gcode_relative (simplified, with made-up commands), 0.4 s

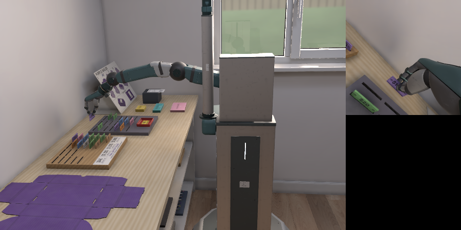R 98 823 94, 6 14 -99, -1 99 13, 0, tips 15 40 125, 23 54 126, 7 53 126. Base. Camera -1766 89 698, 94 14 -31, 14 -99 -4

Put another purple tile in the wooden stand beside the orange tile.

G91 G1 X15.3 Y8.3 Z0.0 A1.5 B-1.1 C0.2 S0.0
